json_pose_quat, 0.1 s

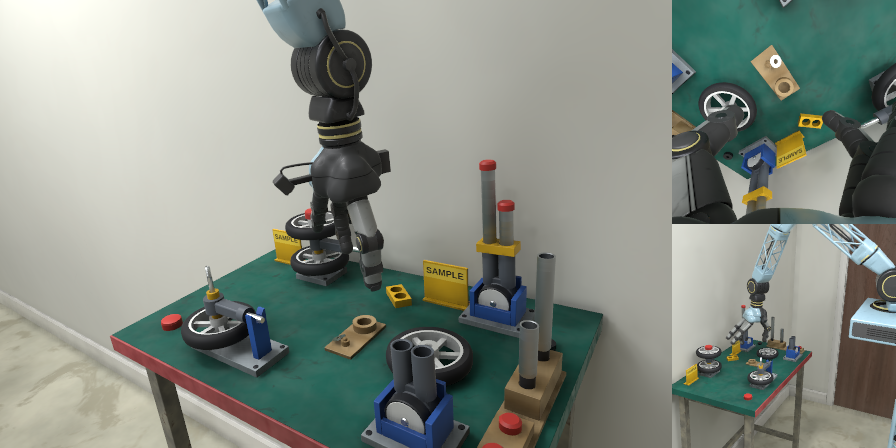R 695 -3 135, 7 0 -100, 62 78 5, 100, tips 0 -63 177, 30 124 157, 0 60 179, -30 125 157. Camera 163 -387 420, 74 58 -33, 59 -80 -11
{"arm": {"position": [0.695, -0.003, 0.135], "rotation": [0.032, 0.328, 0.944, 0.013], "gripper": 0.100, "thumb": [0.000, -0.063, 0.177], "index": [0.030, 0.124, 0.157], "middle": [0.000, 0.060, 0.179], "ring": [-0.030, 0.125, 0.157]}}

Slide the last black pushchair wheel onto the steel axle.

{"arm": {"position": [0.694, -0.055, 0.122], "rotation": [0.021, 0.353, 0.935, 0.009], "gripper": 0.119, "thumb": [0.000, -0.074, 0.176], "middle": [0.000, 0.072, 0.178], "ring": [-0.030, 0.126, 0.157]}}
